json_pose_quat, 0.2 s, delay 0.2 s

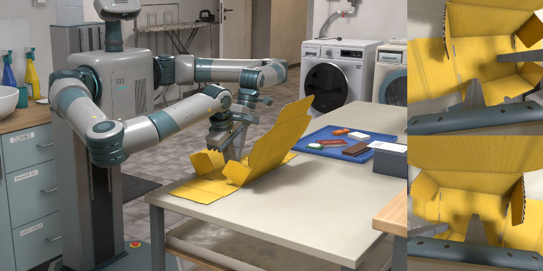R 577 -35 16, 0 35 -94, -1 -94 -35, 0. L 521 70 22, 0 -34 -94, 0 -94 34, 0. Base. Camera 1412 -1330 570, -57 78 -28, 81 59 0
{"right": {"position": [0.577, -0.035, 0.016], "rotation": [0.176, -0.984, 0.004, 0.002], "gripper": 0.000}, "left": {"position": [0.521, 0.070, 0.022], "rotation": [0.175, 0.985, -0.001, 0.002], "gripper": 0.000}, "base": [0.000, 0.000, 0.000]}

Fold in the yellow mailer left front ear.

{"right": {"position": [0.578, -0.035, 0.006], "rotation": [0.175, -0.985, 0.005, 0.002]}, "left": {"position": [0.537, 0.091, 0.020], "rotation": [0.153, 0.988, -0.004, -0.002]}}
